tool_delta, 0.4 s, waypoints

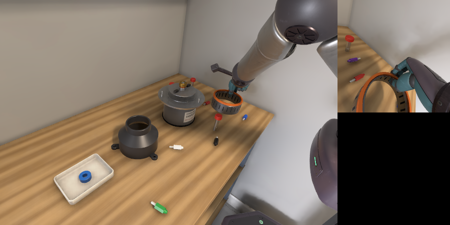R 314 392 722, 6 96 26, 44 -26 86, 0, tips 15 41 123, 23 53 125, 3 51 124, -10 43 56, -19 38 58. Base. Camera 483, 5 58 81, 100 -8 0

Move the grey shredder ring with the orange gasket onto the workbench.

R490490549501499502500t505533482i496481491m502486492r500500500l501500500 B500500500
